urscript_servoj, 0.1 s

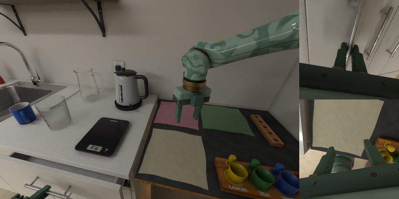R joints -11 134 17 115 -77 77 25, 423 -336 1072, 1 0 -100, -25 -97 0, 61. L joints 44 52 -70 91 -146 -1 -67, 569 197 804, 71 -60 -38, -28 25 -93, 12. Torso joints 301. Base. Head -28 30. Camera 162 -42 1362, 76 -41 -50, -47 -88 0
servoj([-0.1981, 2.3432, 0.2907, 2.0110, -1.3388, 1.3524, 0.4352]) # right
rq_move(114) # right
servoj([0.7702, 0.8997, -1.2147, 1.5808, -2.5489, -0.0217, -1.1772]) # left
rq_move(228) # left
set_torso([0.301])
set_base([0.000, 0.000, 0.0000])
set_head([-0.4885, 0.5235])

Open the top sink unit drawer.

servoj([-0.1953, 2.3428, 0.2897, 2.0141, -1.3399, 1.3522, 0.4373]) # right
servoj([0.7268, 0.9452, -1.1897, 1.6223, -2.5471, -0.0391, -1.1833]) # left
rq_move(254) # left
set_base([0.000, 0.000, 0.0001])
